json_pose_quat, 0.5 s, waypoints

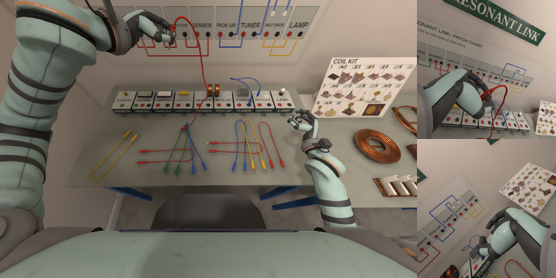R 432 -297 198, 77 64 -1, 64 -77 0, 11, tips 14 23 91, 14 57 91, 5 36 62. L 470 74 424, 25 -88 -40, -96 -27 1, 0, tips 14 -30 90, 16 -46 91, 5 -38 53. Base. Head 0 55. Camera 105 0 578, 50 0 -86, 0 -100 0
{"right": {"position": [0.432, -0.297, 0.198], "rotation": [0.238, -0.667, -0.241, -0.664], "gripper": 0.011, "thumb": [0.014, 0.023, 0.091], "index": [0.014, 0.057, 0.091], "middle": [0.005, 0.036, 0.062]}, "left": {"position": [0.470, 0.074, 0.424], "rotation": [0.333, 0.668, -0.503, 0.436], "gripper": 0.000, "thumb": [0.014, -0.030, 0.090], "index": [0.016, -0.046, 0.091], "middle": [0.005, -0.038, 0.053]}, "base": [0.000, 0.000, 0.000], "head": [0.001, 0.962]}

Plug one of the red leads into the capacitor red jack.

{"right": {"thumb": [0.015, 0.023, 0.090], "index": [0.014, 0.056, 0.091], "middle": [0.005, 0.037, 0.063]}, "left": {"position": [0.476, 0.057, 0.507], "rotation": [0.387, 0.610, -0.467, 0.510], "thumb": [0.018, -0.051, 0.076], "index": [0.020, -0.026, 0.076]}, "head": [0.000, 0.960]}
